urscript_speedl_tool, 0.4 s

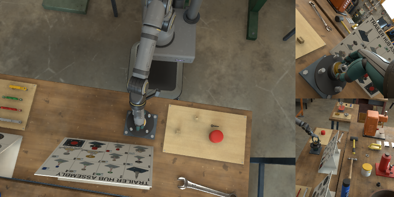R -21 1052 153, 0 100 2, -5 2 -100, 33, tips 13 16 105, 17 62 106, 3 62 105. Base. Camera 1172, 1 97 23, 100 -1 0

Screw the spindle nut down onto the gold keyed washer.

speedl(in_tool([-0.001, 0.001, 0.000, -0.01, -0.02, -2.12]), a=5)
rq_move(150)
set_thumb([0.000, 0.000, 0.000])
set_index([0.000, 0.000, 0.000])
set_middle([0.000, 0.000, 0.000])
set_base([0.000, 0.000, 0.000])
